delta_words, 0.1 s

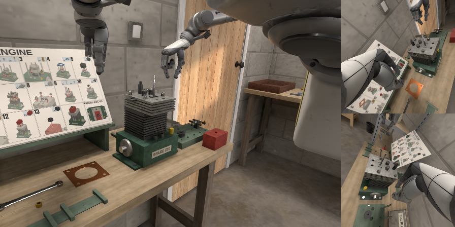R 12 116 915, -1 100 -1, -93 -1 -36, 9, tips 16 33 135, 17 68 136, 7 47 81, -11 44 72. L -185 70 610, 0 100 0, 20 -1 -98, 11, tips 15 -31 134, 17 -70 136, 6 -47 80, -11 -43 71. Base. Camera 422, 2 29 96, 100 -6 0

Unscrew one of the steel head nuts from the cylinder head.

R left 1 up 6 near 10 cw 9 open 1t500500500i500500500m500500500r500500500 L right 0t500500501i500500500m500500500r500500500 B500500500
